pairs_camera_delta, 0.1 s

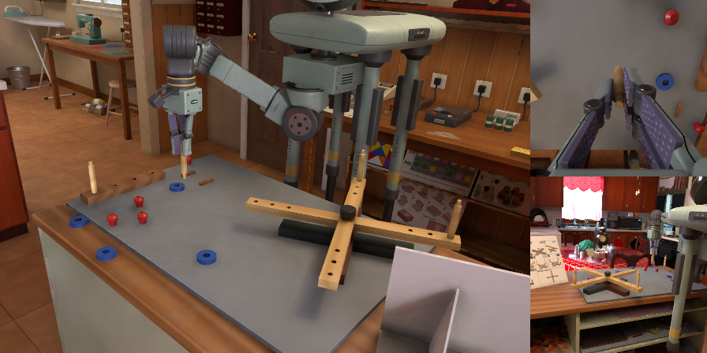R -196 -70 1051, -5 91 41, -75 -30 59, 11. Base. Camera 556, 4 -91 -41

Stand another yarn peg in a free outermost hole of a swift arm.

position x=+50 y=+5 z=-21 rotation rx=-0.2 ry=+0.1 rz=-0.5 grip=-11 | base forward=+0 left=+0 turn_left=+0.0
